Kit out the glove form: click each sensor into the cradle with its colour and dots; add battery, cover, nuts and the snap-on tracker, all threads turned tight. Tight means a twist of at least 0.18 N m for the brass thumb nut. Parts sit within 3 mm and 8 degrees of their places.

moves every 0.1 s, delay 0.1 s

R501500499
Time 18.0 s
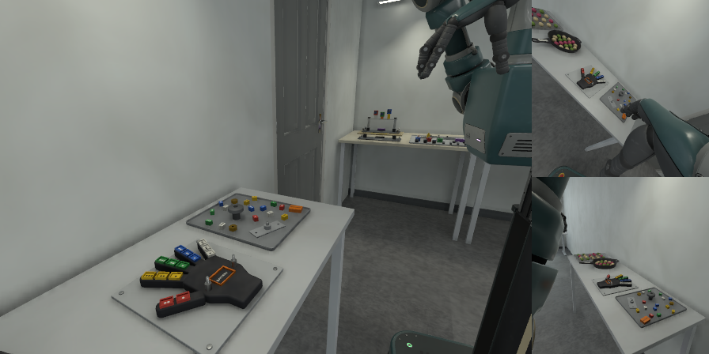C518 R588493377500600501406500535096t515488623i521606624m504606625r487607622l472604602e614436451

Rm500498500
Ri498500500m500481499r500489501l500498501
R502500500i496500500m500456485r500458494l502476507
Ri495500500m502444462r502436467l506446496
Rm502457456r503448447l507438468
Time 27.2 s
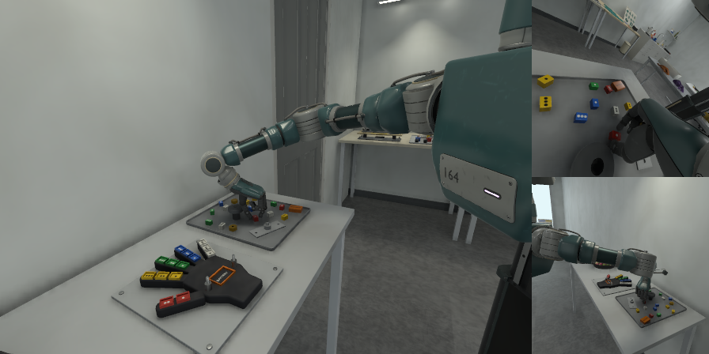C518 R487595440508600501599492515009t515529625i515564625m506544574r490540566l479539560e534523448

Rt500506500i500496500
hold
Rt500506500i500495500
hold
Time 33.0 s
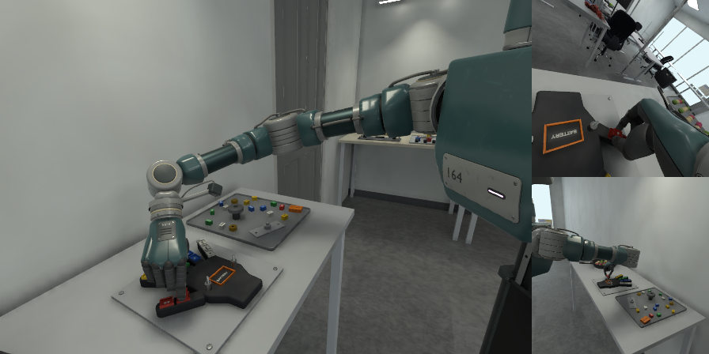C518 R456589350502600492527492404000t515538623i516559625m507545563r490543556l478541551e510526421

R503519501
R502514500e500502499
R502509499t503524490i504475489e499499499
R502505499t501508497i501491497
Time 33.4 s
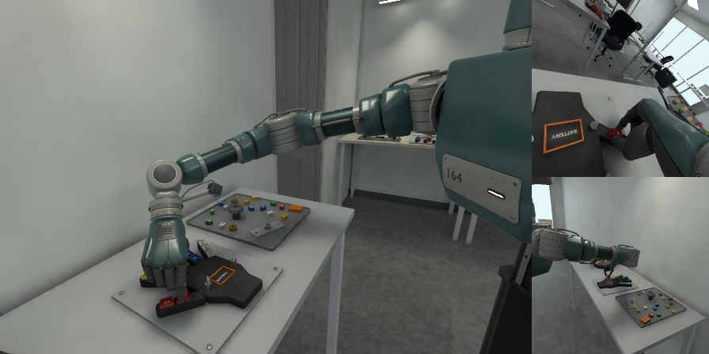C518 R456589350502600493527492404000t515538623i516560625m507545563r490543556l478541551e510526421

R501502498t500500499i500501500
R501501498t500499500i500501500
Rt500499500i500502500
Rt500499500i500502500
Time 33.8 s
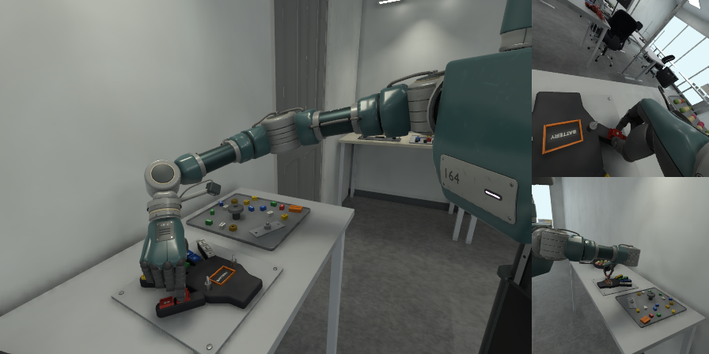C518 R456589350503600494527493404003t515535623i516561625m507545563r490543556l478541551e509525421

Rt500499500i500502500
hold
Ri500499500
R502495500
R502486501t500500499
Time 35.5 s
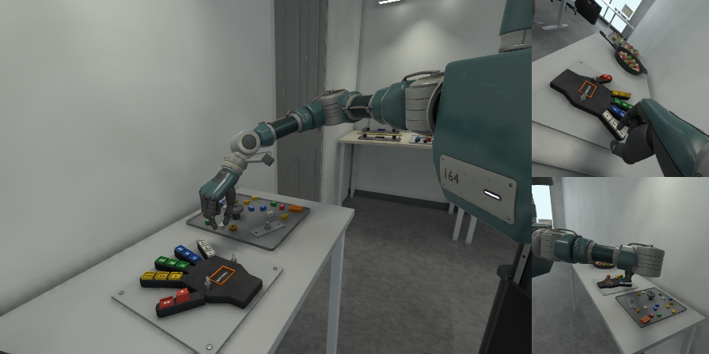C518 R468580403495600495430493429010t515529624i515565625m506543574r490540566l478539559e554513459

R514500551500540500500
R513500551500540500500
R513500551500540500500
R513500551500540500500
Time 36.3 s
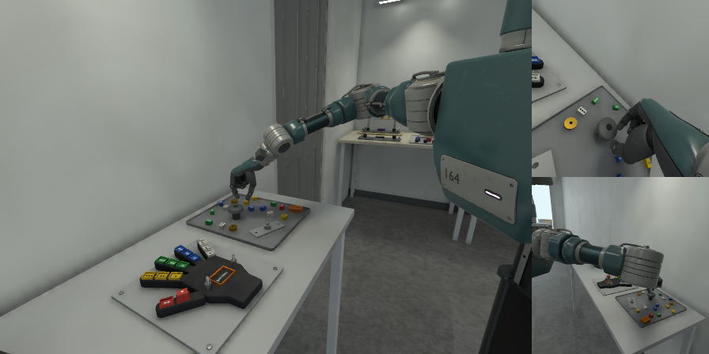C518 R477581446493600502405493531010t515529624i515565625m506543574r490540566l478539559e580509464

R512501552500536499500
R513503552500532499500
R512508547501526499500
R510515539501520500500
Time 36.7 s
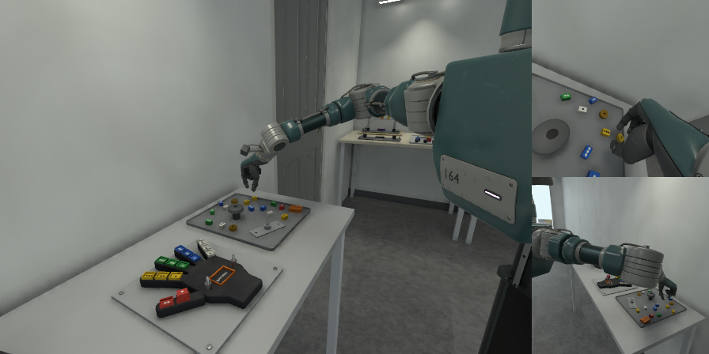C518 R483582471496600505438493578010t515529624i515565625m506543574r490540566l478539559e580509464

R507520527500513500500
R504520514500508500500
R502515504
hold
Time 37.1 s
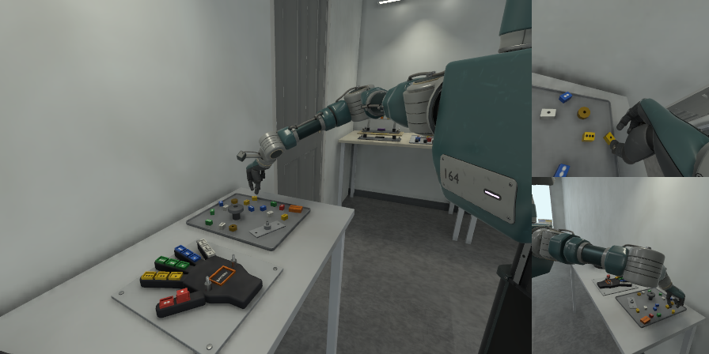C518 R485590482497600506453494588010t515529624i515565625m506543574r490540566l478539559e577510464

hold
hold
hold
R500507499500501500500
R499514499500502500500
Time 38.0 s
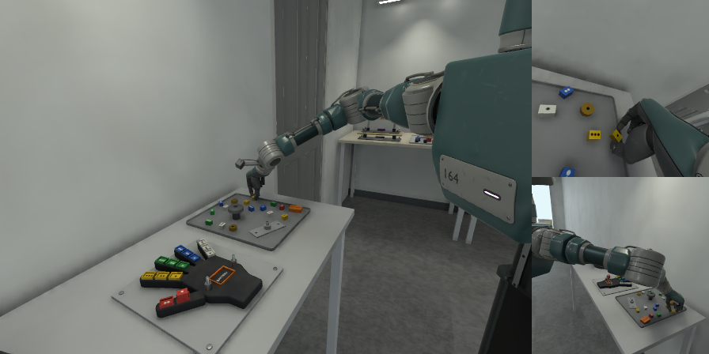C518 R485596482497600506455493589010t515529624i515564625m506543574r490540566l478539559e573512463

Rt500502500i500498500
Rt500504500i500496500
R501500500t500504500
Rt500504500i500495500
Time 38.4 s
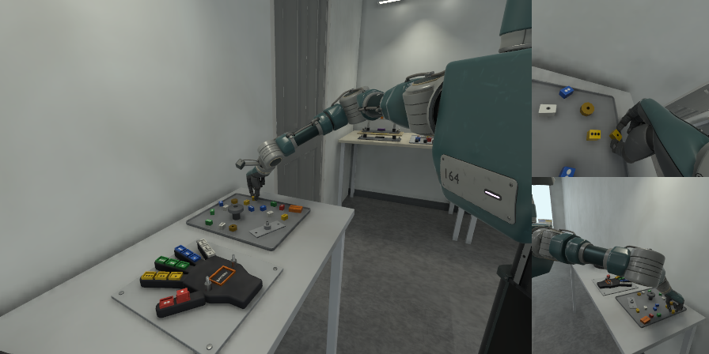C518 R485596482497600506455493589006t515532624i515563625m506543574r490540566l478539559e573512463

Rt500504500i500496500
Rt500502499i500498499
Rt501506498i501494498m500500498r500500498l501500498
Rm500500497r500500497
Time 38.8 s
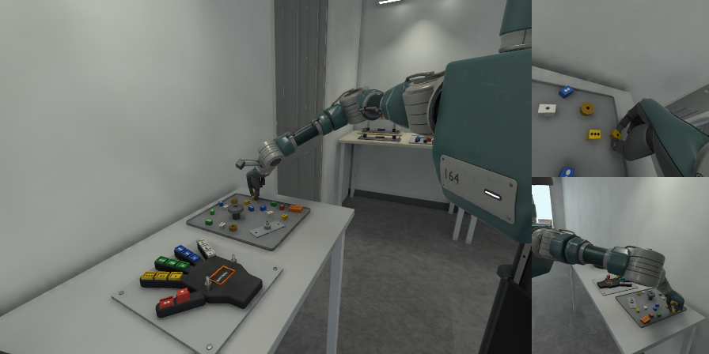C518 R485596482498600506455493589004t515533624i516560625m506544574r490540566l478539559e573512463

Rt500504499i500497499l501500497
Rm500500497r500500497
Rm500500497l500501498
Rt501504499m500500497r500501498
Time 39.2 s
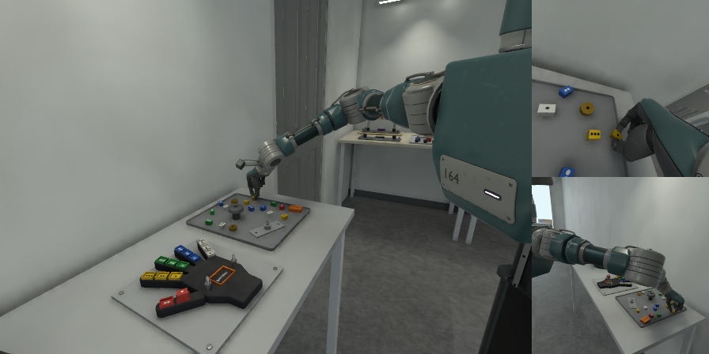C518 R485596482498600506455493589003t515533624i516560625m506544571r490540562l479539556e573512463

hold
R501498499
R501490498
R500481497500498501500
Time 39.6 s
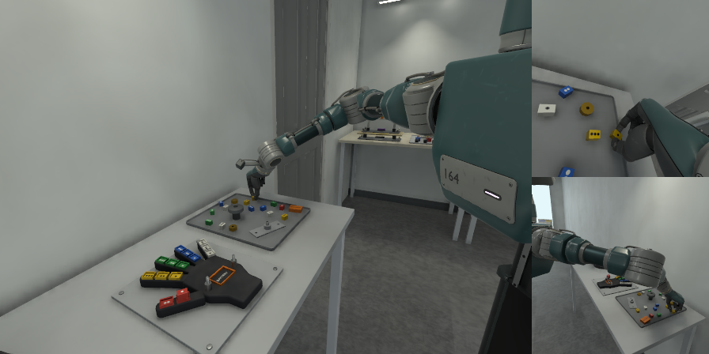C518 R485595482498600506455493589003t515533624i516560625m506544569r490541561l479540555e573512463

R498473491500495501500
R496470483500491500500
R491474470500484500500
R488482459500479500500
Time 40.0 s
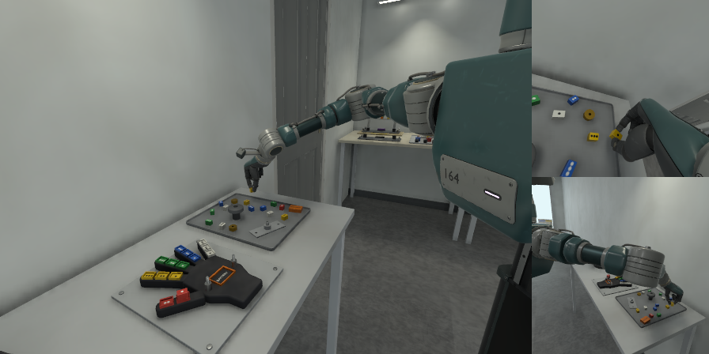C518 R483584477496600506446493584003t515533624i516560625m506544568r490541561l479540555e577510464

R486491453500473500500
R485497452500468500500
R485499452500464500500m500500499l500500499
R486499452500462500500t502505499i501495499r500501499
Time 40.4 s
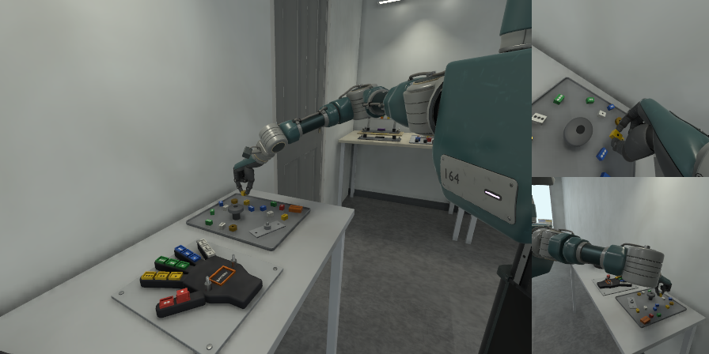C518 R477581460495600504420493559003t515533624i516560625m506544568r490541561l479540555e578509464

R486500452500462500500t502506498m500500498r500501498l500501498
R485500452499461501500t501507498i501493498m500500497r500501498
R484499453499461501500t501508498r500501497l500501498
R485499453500462500500t501509498i501491497m500500497l500501498
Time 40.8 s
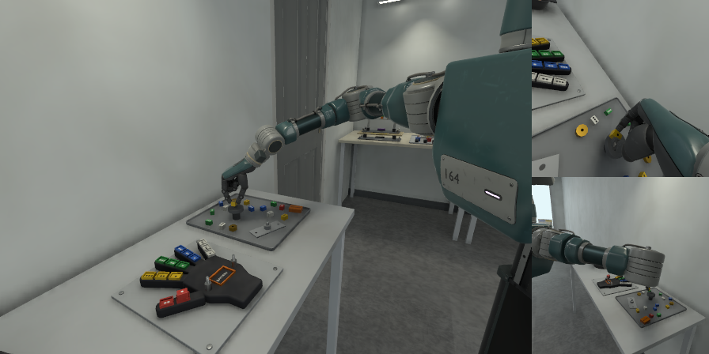C518 R471581439494600501400494506003t515534624i516560625m506544567r490542559l478541553e574510464

R485499452500462500500m500501498r499501498e470505496
R485499452500461500500m500501498e465505493
R484499452500461501500t501508498i501492498r500500499e460507490
R485500451500461500500t501509497i501491497r500500499
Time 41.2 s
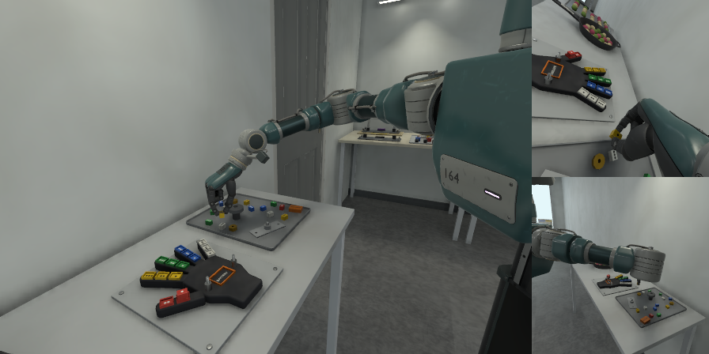C518 R463581416495600496417494445003t515534624i516559625m506545563r490543557l478542552e562513462

R485499451500461500500l500500499
R485499451499461500500t502509497
R485499452499462500500
R486500452500463500500
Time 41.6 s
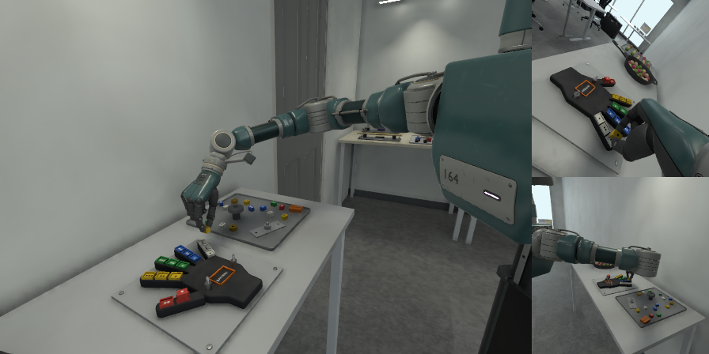C518 R457581396498600493460493409003t515534624i516559625m506545563r490543556l478542551e542518454

R486500452500467501500e450507461
R485500452500472501500e455506458
R487501457501479500500e462506459
R490503464501484500500t501508498i501494498e471505464
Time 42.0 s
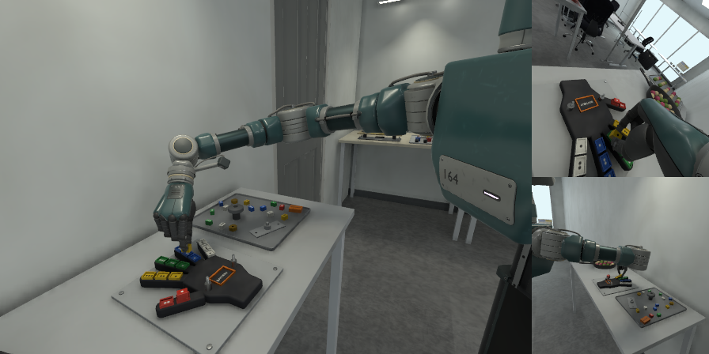C518 R450581375501600493505492400003t515534624i516559625m506545563r490543556l478542551e521522437

R493506475500490500500t501509498i501493498
R496508484500495500500t501506499i500495499
R499506493t501504499i500497499m500499502r500500502l501499502
Rm500499503r500499503
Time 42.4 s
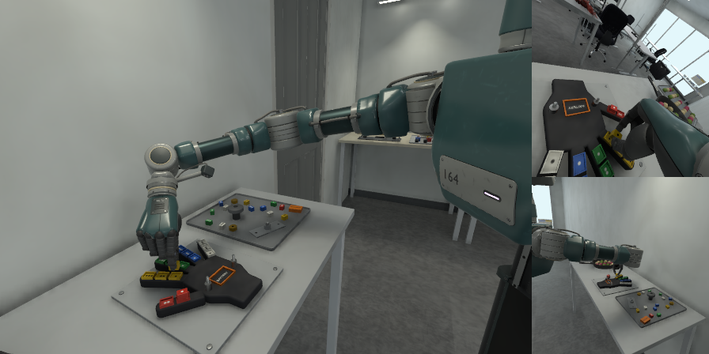C518 R447584366503600493518493402003t515534624i516560625m506545563r490543556l478542551e512524425

Rm500499503l501499503
Rm500500502r500499502
hold
R501501499500504501500
R501502499500508500500
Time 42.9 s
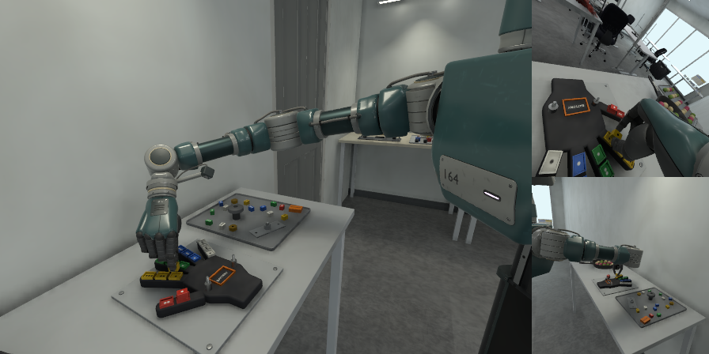C518 R447584366503600493518493402003t515534624i516560625m507544566r490542559l478541554e512524425

R501503499500510500500
R501504498500509500500
R502505499500505500500
R502506499500502500500
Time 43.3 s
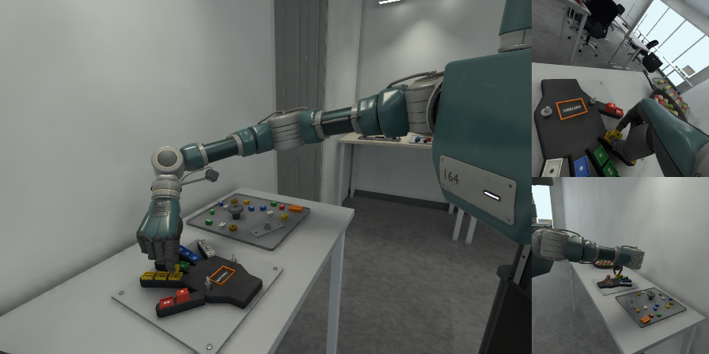C518 R447586366502600493505493400003t515534624i516560625m507544566r490542560l478541554e514525428

R501507499
R501506499
R501503499
Rm500500501
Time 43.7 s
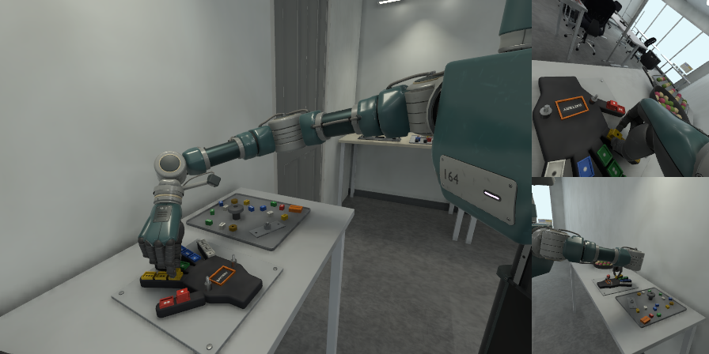C518 R447589366502600493504493400003t515534624i516560625m507544566r490541560l478541554e514527428

Rt501505499i501495499
Rt501506498i501494498m500500499r500500499
Rt501510497i501490497l500500499
R501502499t502519493i503480492m500500499
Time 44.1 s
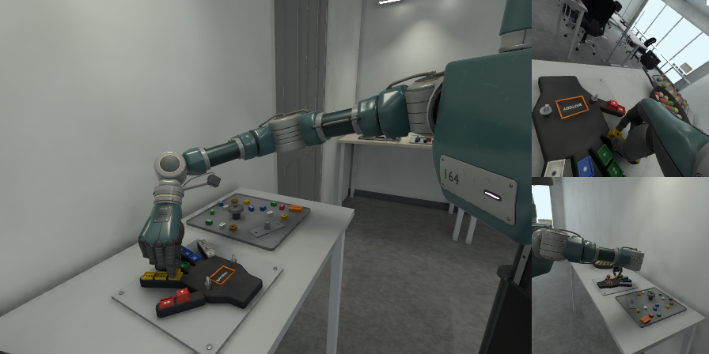C518 R447589366501600493504493400002t515535624i516560625m507544567r490542559l478541554e514527428

R502503499t504530486i506470485m500500499r500501499
R502505500t504532485i506469484m500501498r500501498l500501499
R502507500
R502509500m500501498r500501498l500501498
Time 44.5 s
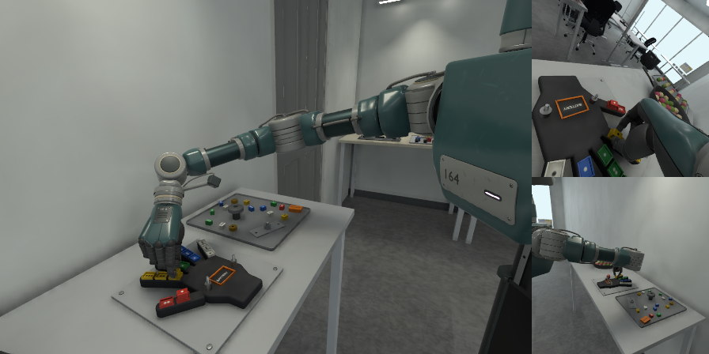C518 R447589366501600493504493400000t515536623i516558625m507544565r490542558l478541553e514527428

R502512501
R502514501
R503516501
R503519502
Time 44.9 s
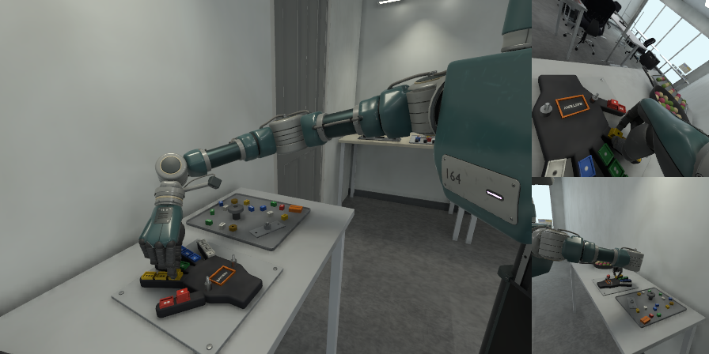C518 R447590366501600492503492400000t516537623i516559625m507545563r490543556l478542551e514528428

R503520502
hold
R503519501
R502514500e500501499
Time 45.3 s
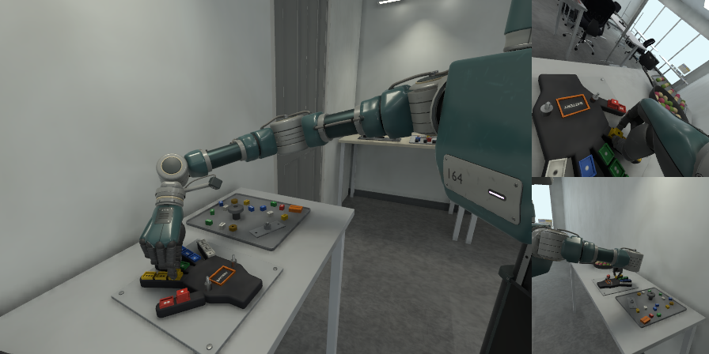C518 R447590366500600491503491400000t515537623i516559625m507545563r490543556l478542551e514528427

R502509500t503523490i504475489
R502505499t501508497i501491497
R502501498t500499500i500501500
hold
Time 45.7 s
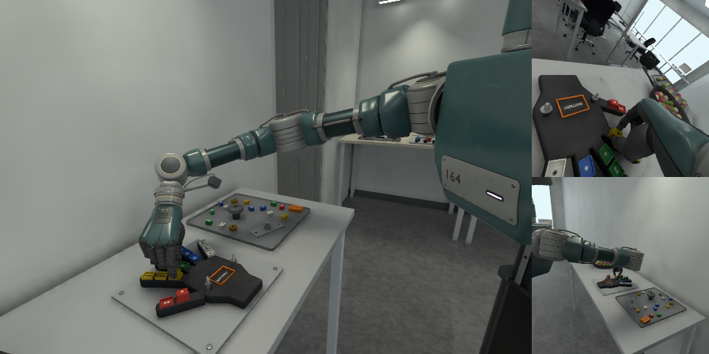C518 R447589366501600492503492400001t516536623i516559625m507545563r490543556l478542551e514527428

R502501499t500499500i500502500
Rt500499500i500502500
hold
hold
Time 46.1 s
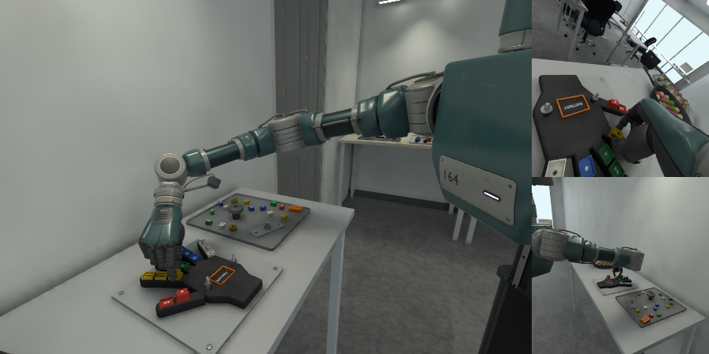C518 R447590366502600493504493400005t515534623i516563625m507545563r490543556l478542551e514527428

hold
R502489500i500499500
R506479505500499500500t500499499
R519477519500496500500t500498500i499500500m500500502r500499502l500499501
R532482534500493500500t500497501i499501500m500498504r500498503l501498504e525488531
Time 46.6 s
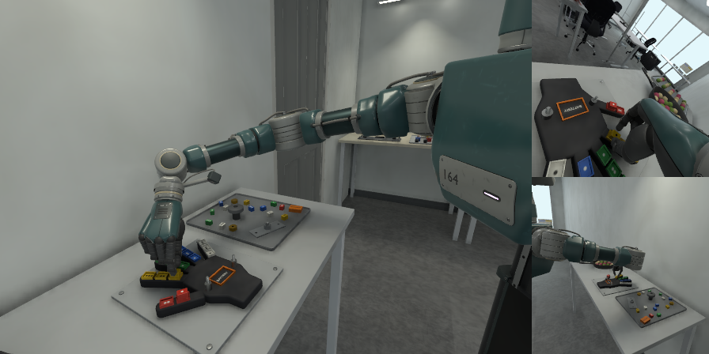C518 R448586367502600493504493400005t515534623i516562625m507545563r490543556l478542551e515525430

R540490545500490500500t500497501m500499508r500497505l501497504
R543496549500487500500t500498501i500501500m500500505r500499506l501499505
R544500549500484500500i500501500m500500504r500499505
R545501549501483499500m499500502r500500504l500500503
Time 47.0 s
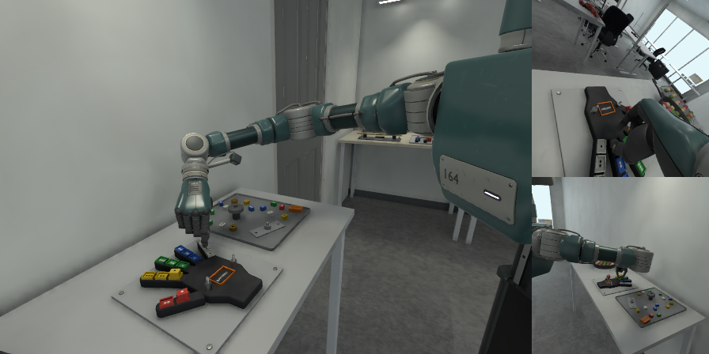C518 R463581385502600493518493402008t515530624i515564625m507544570r490540561l478539555e528521444

R545500549501483499500t500499500m499500502e531493521
R545500550500483499500m500500502r500500502l500500502e531491519
R545500550500483500500m500500502e531493517
R545501550500483500500m500500502e531494515
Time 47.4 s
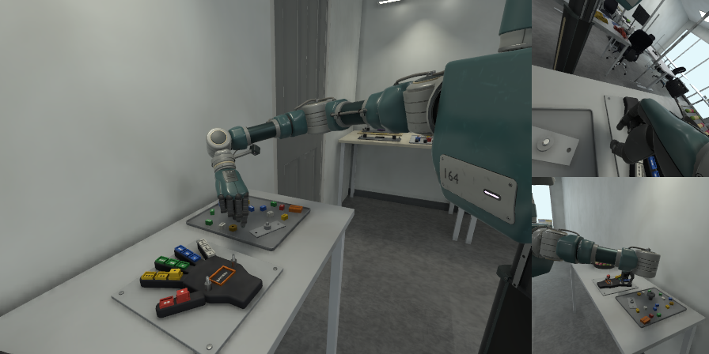C518 R482581407504600494542493409010t515529624i516565625m506544572r490540565l478539558e543518454

R545501550501483499500m500500502e531493513
R544502549501484499500e530492511
R541509545500486499500
R536517539500489499500
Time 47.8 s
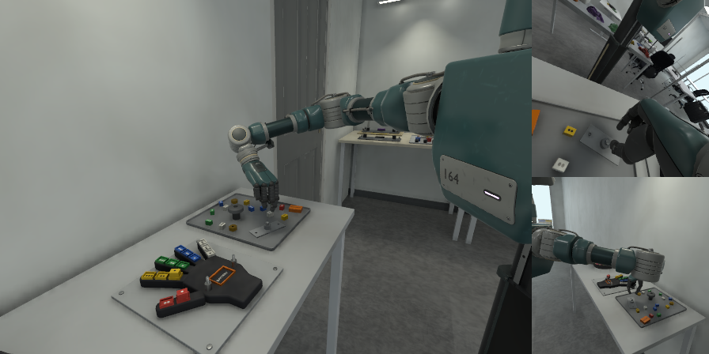C518 R498581426505600495560493420010t515529624i516565625m506544574r490540566l478539559e557515460

R523522526501493499500
R511522512501496500500
R503514502
R501505499
